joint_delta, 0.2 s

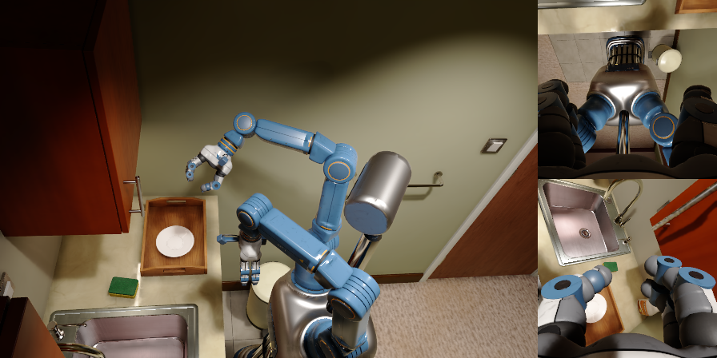R joints 53 -13 30 94 41 67 -23, 438 -261 532, 66 51 -56, 75 -38 54, 32, tips 0 -28 116, 15 27 118, -15 27 118. L joints -65 16 -20 87 -9 93 136, 308 -34 451, 0 0 -100, 0 -100 0, 115, tips 0 72 116, 15 -71 117, -15 -71 117. Torso joints 267. Camera 472 614 1532, -18 -65 -74, -98 14 13

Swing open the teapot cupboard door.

R500489520528529432570499t500499500i500500499m500500499
